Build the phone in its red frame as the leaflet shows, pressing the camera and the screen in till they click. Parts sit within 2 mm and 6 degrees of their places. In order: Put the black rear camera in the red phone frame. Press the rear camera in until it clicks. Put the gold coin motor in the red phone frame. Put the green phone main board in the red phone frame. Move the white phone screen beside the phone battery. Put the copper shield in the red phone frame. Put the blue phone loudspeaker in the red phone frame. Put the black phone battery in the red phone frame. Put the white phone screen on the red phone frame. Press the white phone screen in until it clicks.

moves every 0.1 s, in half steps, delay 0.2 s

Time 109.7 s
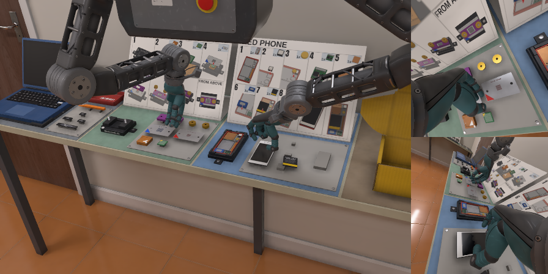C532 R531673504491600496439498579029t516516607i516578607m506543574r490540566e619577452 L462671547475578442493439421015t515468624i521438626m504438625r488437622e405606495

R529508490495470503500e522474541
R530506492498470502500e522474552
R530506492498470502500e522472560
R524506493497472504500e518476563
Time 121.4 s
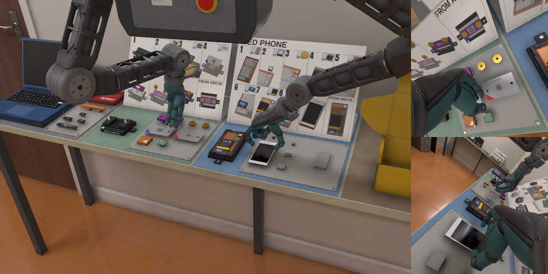C532 R532678511501600500409501541040t515509616i515585617m506544574r490540566e621581466 L462671547475578442493439421015t515468624i521438626m504438625r488437622e406606495

R502512500
R500510500
R500508500
hold
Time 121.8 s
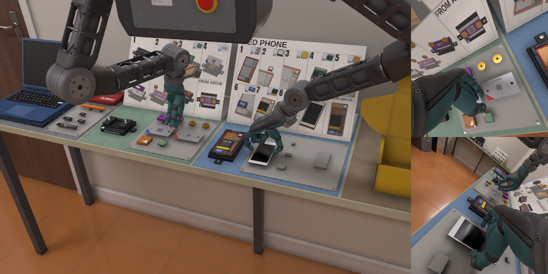C532 R532681510502600499409502541040t515509616i515585617m506544574r490540566e620583466 L462671547475578442493439421015t515468624i521438626m504438625r488437622e406606495

hold
hold
R500502500t501505493i501495493
R500506500
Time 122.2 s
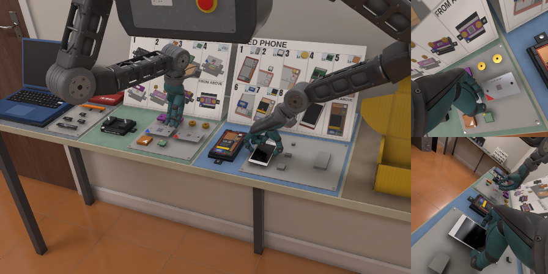C532 R532682510501600499409502541040t515509616i515585617m506544574r490540566e619583466 L462671547475578442493439421015t515468624i521438626m504438625r488437622e406606495

Rt501505493i501495493
Rt500501503i500499503
Rt499503504i500495504m500500498r500500498
Rt499505504i500494504m500500497r500500497
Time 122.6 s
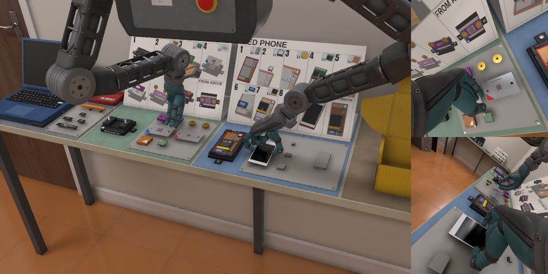C532 R532683510501600499409502541034t516513609i516582610m506544574r490540566e619584467 L462671547475578442493439421015t515468624i521438626m504438625r488437622e406606495

Rt500507498i501493497m500500497
Rm500500497r500500497
Rm500500497r500500497
Rm500500497
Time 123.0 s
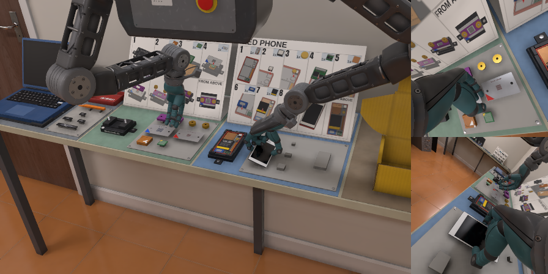C532 R532683510502600499409502541029t515516613i516576614m506544571r490540563e619584466 L462671547475578442493439421015t515468624i521438626m504438625r488437622e406606495

Rm500500497r500500497
R500496500t500502498m500500497
R500488500i500499499m500500497r500501497
R498476502t500502499m500500497
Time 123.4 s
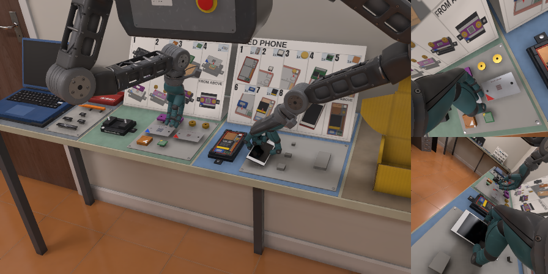C532 R532683510502600499409502541025t515519611i516574611m506544568r490540560e619584466 L462671547475578442493439421015t515468624i521438626m504438625r488437622e406606495

R493462505i500499499m500500497r500501498e510486502
R474456515t501504496i501497496m500501498r500501499e502498511
R448454532t501502496i500498497r500501499e489522522
R423464545502500502500t501504497i500496498m500500501r500501501e470548537
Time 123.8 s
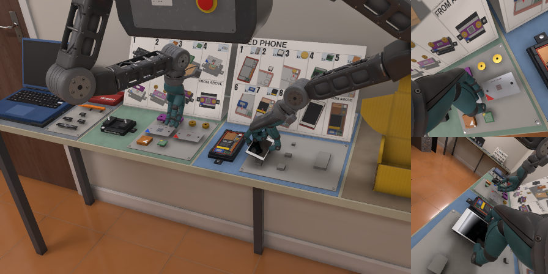C532 R531678511501600499409502541023t515520609i516573610m506544564r490541557e620582466 L462671547475578442493439421015t515468624i521438626m504438625r488437622e406606495

R409480555t500503499i500498500m500499503r500500502
R415496554t500495501i499505501m500499511r500498508
R427508546m500499509r500498508
R453510529m500500507r500498507
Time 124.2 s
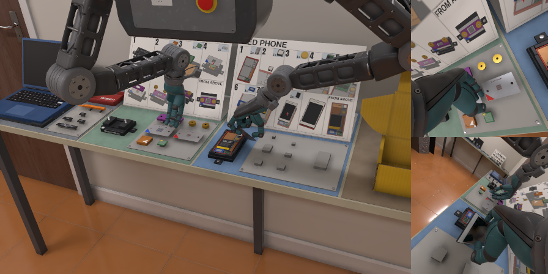C532 R518671519501600500409501541018t516524606i517570607m506544564r490543557e615590473 L462671547475578442493439421015t515468624i521438626m504438625r488437622e406606495

R477508512500500502500i500502500r500500503
R496502501
hold
hold
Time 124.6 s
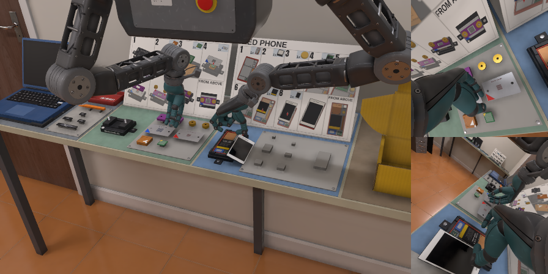C532 R507673525500600500409500541027t516518607i516576608m506543574r490540566e607598480 L462671547475578442493439421015t515468624i521438626m504438625r488437622e406606495

hold
R500500500
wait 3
R500498500t500499500
R502486498502500502500t499492508i499507509
R509476494504498509500
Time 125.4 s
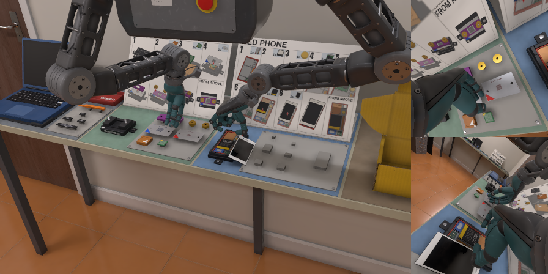C532 R507673525500600500409500541027t516518607i516577608m506544574r490540566e607598480 L462671547475578442493439421015t515468624i521438626m504438625r488437622e406606495

R534480476509494524500t499494506i499506507
R556492458514490540500t499497503
R560510455515490544500i500501500
R551524470515494538500
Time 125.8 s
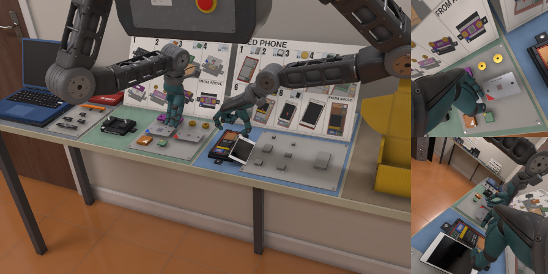C532 R510669522489599504408488538039t515510615i515584617m506544574r490540566e612594477 L462671547475578442493439421015t515468624i521438626m504438625r488437622e405606495

R533532487511496525500
R518528493505498513500
R505518495501498506500
R501508496
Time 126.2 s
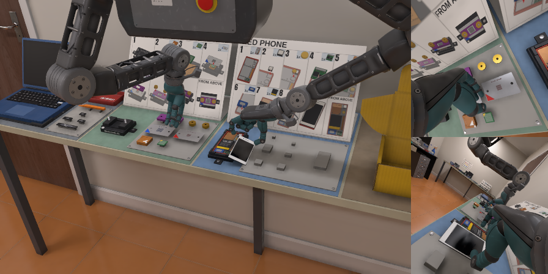C532 R519673517466593512412464532040t515509616i515585617m506544574r490540566e622580482 L462671547475578442493439421015t515468624i521438626m504438625r488437622e405606495

hold
hold
hold
R493510496501498496500
R487522493501496494500
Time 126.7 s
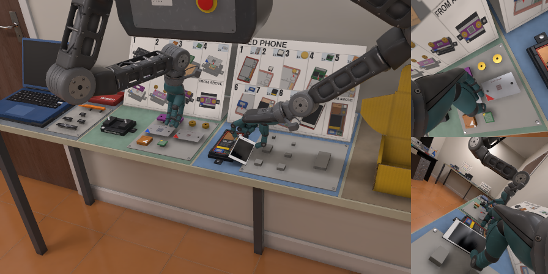C532 R519675516465593512413463531040t515509616i515585617m506544574r490540566e622580486 L462671547475578442493439421015t515468624i521438626m504438625r488437622e406606495

R485524493
R490518500
R495512503
R498512502
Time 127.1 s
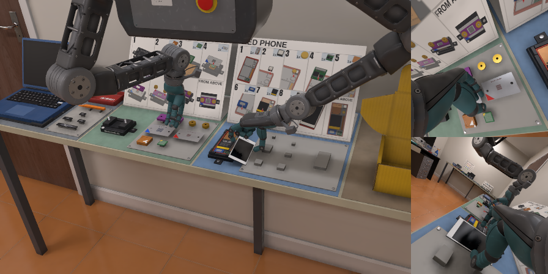C532 R517678515467594511411465530040t515509616i515585617m506544574r490540566e620583485 L462671547475578442493439421015t515468624i521438626m504438625r488437622e406606495

R496510501
R496510501
hold
hold
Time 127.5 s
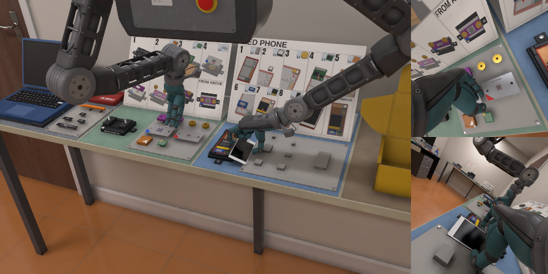C532 R516680516467594511411465530040t515509615i515585617m506544574r490540566e619584485 L462671547475578442493439421015t515468624i521438626m504438625r488437622e406606495

R498508500t501499501
hold
hold
R496512499t501504493i500495492
R494516501
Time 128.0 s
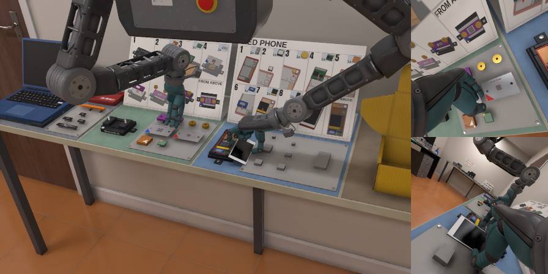C532 R516681516468594511411466530038t515511615i515585617m506544574r490540566e619585485 L462671547475578442493439421015t515468624i521438626m504438625r488437622e406606495

R494514501500500502500t501504493i501495492
Rt500500501i500499500
Rt500502503i501495502m500500499r500500499
Rt500503503i501494502m500500497r500500497
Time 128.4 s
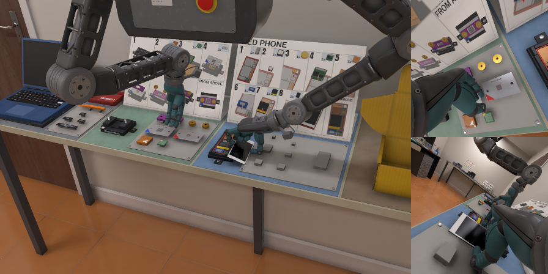C532 R516682516467594511411465530033t516514608i515582608m506544574r490540566e618586486 L462671547475578442493439421015t515468624i521438626m504438625r488437622e406606495

hold
Rt500504500m500500497r500500497
Rt499505499i500495499m500500497r500500497
hold
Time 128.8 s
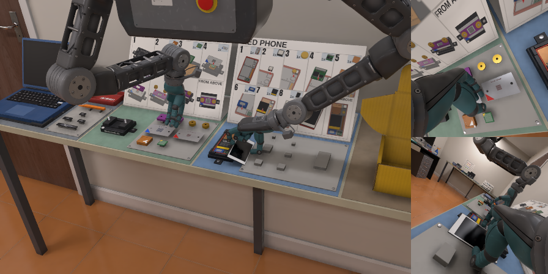C532 R516682516467594511411465530033t516513611i516580611m506544571r490540563e618586486 L462671547475578442493439421015t515468624i521438626m504438625r488437622e406606495

Rt500507499i501493499m500500497r500500497
R498502500
R498494500i501492499m500500497r500501497
R498482502500500498500
R497468504499500496500t500508499m500500497r500501498
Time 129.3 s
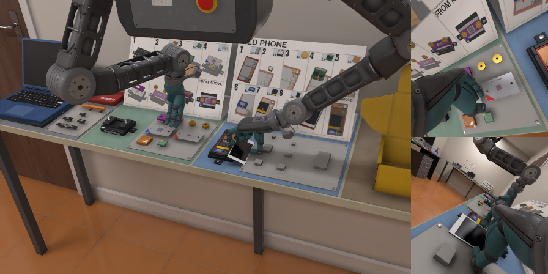C532 R516682516467594511411465530033t515514610i515580610m507544567r490541560e618586486 L462671547475578442493439421015t515468624i521438626m504438625r488437622e406606495

R488462510494504489500e499504455
R470462524490506478500m500501498r500501498e479530445
R460470537488510467500
R459482542487512465500
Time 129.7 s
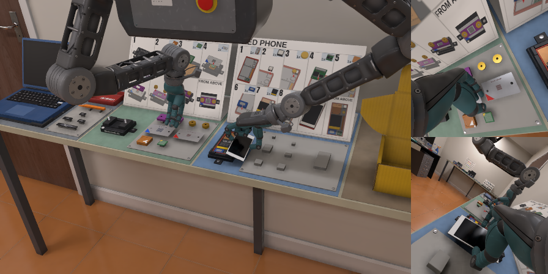C532 R515677517470595510410469531033t515513611i515580611m507544564r490542557e619585481 L463671547475578442493439421015t515468624i521438626m504438625r488437622e405606495

R463498541487512467500
R474508529491508476500
R487514516495504485500
R497516504497502493500
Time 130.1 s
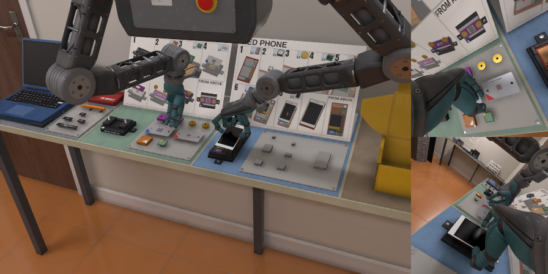C532 R507673524493600502408493539034t515513611i515580611m507545563r490543556e609597476 L462671547475578442493439421015t515468624i521438626m504438625r488437622e406606495

R500514500
R500510500
R500506500
hold
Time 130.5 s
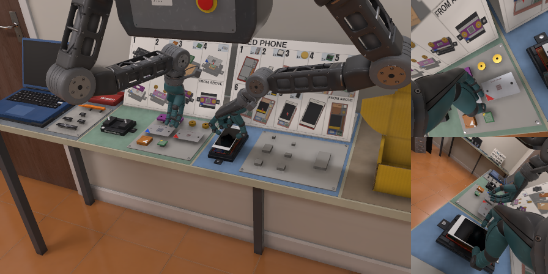C532 R506676526500600500409500541034t515513611i515580611m507545563r490543556e605600478 L462671547475578442493439421015t515468624i521438626m504438625r488437622e406606495

hold
hold
R500502500494498501500
R502504502488498500500
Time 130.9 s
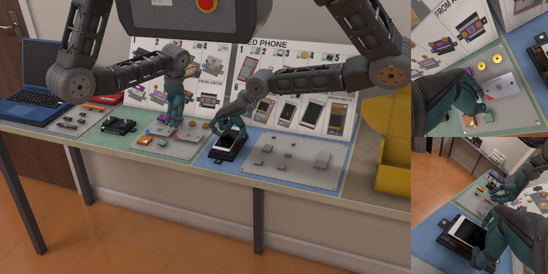C532 R506677526500600500409500541034t515513611i515580611m507545563r490543556e605601478 L462671547475578442493439421015t515468624i521438626m504438625r488437622e406606495

R501506504486498499500
R502506502485498501500
R500508500
R500508502
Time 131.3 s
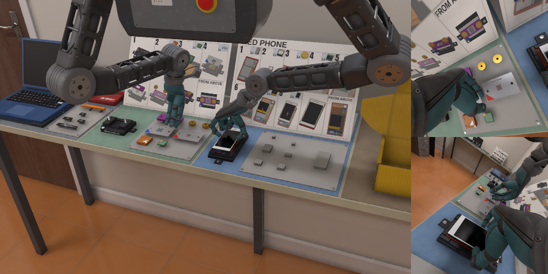C532 R506678526500600492408503540034t515513611i515580611m507545563r490543556e605600482 L462671547475578442493439421015t515468624i521438626m504438625r488437622e406606495

R498508500
R500506500
R502506500
R502506500
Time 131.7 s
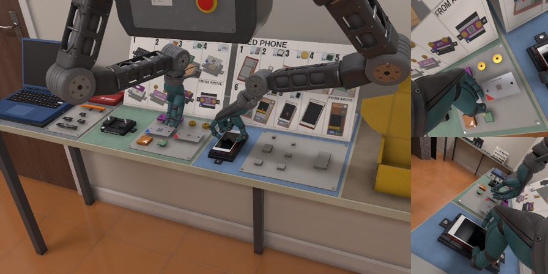C532 R506679526499599490408504539034t515513611i515580611m507545563r490543556e604601484 L462671547475578442493439421015t515468624i521438626m504438625r488437622e406606495

hold
R500502500
hold
hold
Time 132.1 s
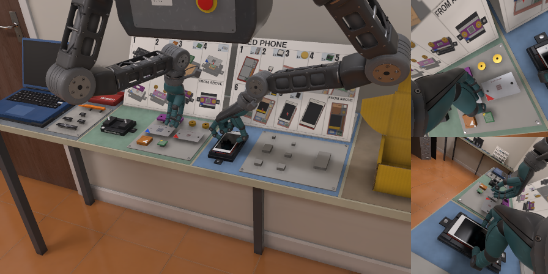C532 R506680526499599490408504539034t515513611i515580611m507545563r490543556e604601484 L462671547475578442493439421015t515468624i521438626m504438625r488437622e406606495

R500502500502500498500
hold
R500504500502500498500
hold
R500502500
hold
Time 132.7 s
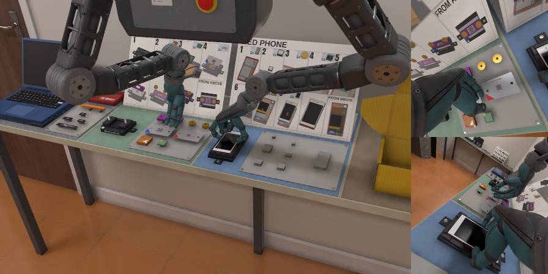C532 R506680526500600491408504539034t515513611i515580610m507545563r490543556e604601483 L462671547475578442493439421015t515468624i521438626m504438625r488437622e406606495

hold
Rt500504499i500497500
R500498500t500501500i500499500
R500496500t500499503i500502504
R500494500t500498504i500503505
R500492500
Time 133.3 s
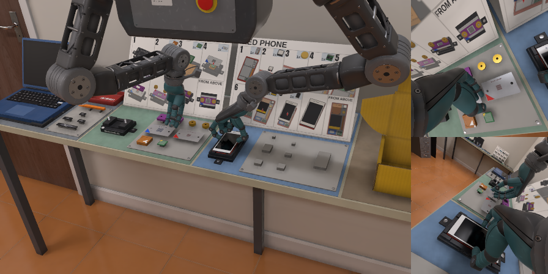C532 R506680526500600491408504539034t515513611i515580611m507545563r490543556e604601483 L462671547475578442493439421015t515468624i521438626m504438625r488437622e406606495

R500488498t500498502
R503482496510502500500i500501501m500499504r500499503
R505476495518504502500m500499507r500498506
R506484493514502501500t500499500m500498507r500498508
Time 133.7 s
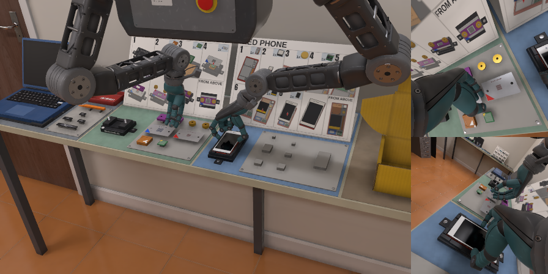C532 R506678526500600492408504540038t515511615i515583615m507545563r490542556e604601483 L462671547475578442493439421015t515468624i521438626m504438625r488437622e406606495

Rm500500506
R499498504m500500504r500500504
Rm500501503r500500503
hold
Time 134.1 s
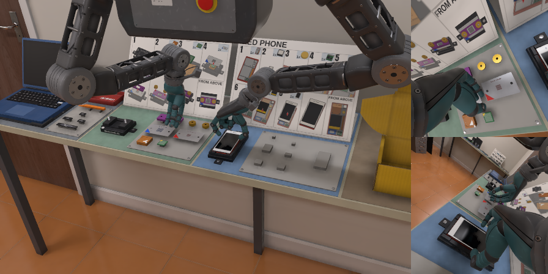C532 R507675526500600500409500541038t515510615i515584616m507543572r490540564e606600478 L462671547475578442493439421015t515468624i521438626m504438625r488437622e406606495

R500504500t501510492i501489492m500500501
R498508502t501512491
R496512499i501490493
R494512499t500503499i500502500
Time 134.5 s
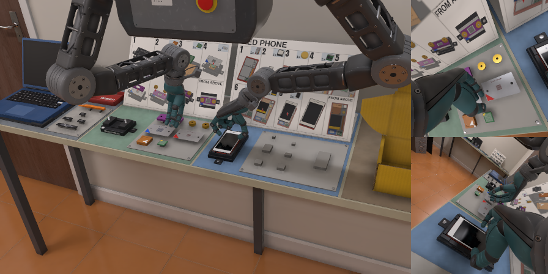C532 R507676526500600500409500541030t516515611i516577612m507543574r490540566e606600478 L462671547475578442493439421015t515468624i521438626m504438625r488437622e406606495

R494510499t500506498i501493497m500500499r500500499
R496510501t500501500i500497499m499500500r499500500
R498512502t501502499r499500500
R498512500t501502499i501496499r500501500
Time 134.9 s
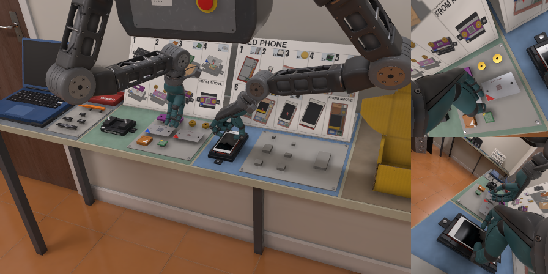C532 R506678526500600500409500541019t516523606i517571608m506543574r490540566e604601478 L462671547475578442493439421015t515468624i521438626m504438625r488437622e406606495

R498512500t501512496i502488495m500500497r501500497
R500510500t500502499i500497499m501500500r501500500
R500508500t500497501i499505502
R500508500
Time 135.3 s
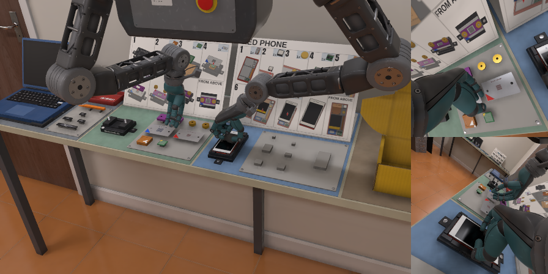C532 R505681526500600500409500541008t517530604i518563605m506543572r490541564e603602478 L462671547475578442493439421015t515468624i521438626m504438625r488437622e406606495

R500508500
Rt500498501
Ri499504502
hold
Rt500498502i499505503
Rt500497502
R502510500i499505503
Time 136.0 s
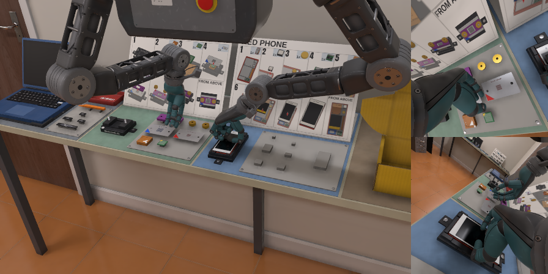C532 R505681526499600500409500541015t517525606i517568607m507543574r490540566e603602478 L462671547475578442493439421015t515468624i521438626m504438625r488437622e406606495

R502514500
R502518498i499506503
R502522498
R502526498t499497502i498507503
R502526498i498508504
R504526499t499498503
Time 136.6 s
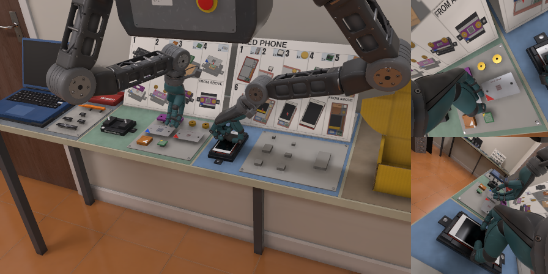C532 R505682526499600500409499541016t517524605i517568606m507543574r490540566e603602479 L463671547475578442493439421015t515468624i521438626m504438625r488437622e406606495

Ri498509504
Ri498509505
Rt499498504i498510505
hold
Ri498511506
Rt499497505
R502516498t497484508i496527508
R502498498t495476513i496534512
R507472497498502498500t495474511i497533511
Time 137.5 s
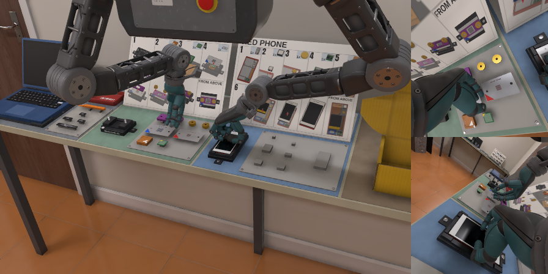C532 R505682526499600500409499541016t517524605i517568606m507543574r490540566e603602479 L463671547475578442493439421015t515468624i521438626m504438625r488437622e406606495

R513440495498504498500t495477507i500508504
R523412486500508500500t498487501i501488500
R532398476500514500500t502505500i501485500
R551414460500520500500t504510499i501490499
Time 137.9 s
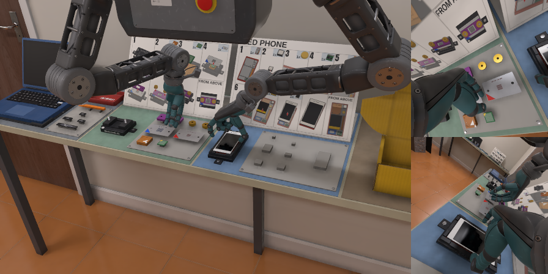C532 R506675526500600499409500542056t512501618i514601619m507543574r490540566e605601477 L462671547475578442493439421015t515468624i521438626m504438625r488437622e405606495

R571446443500526500500
R573482442500526500500t501505500
R558510455500524500500t500502500
R534520474500516500500t500501500
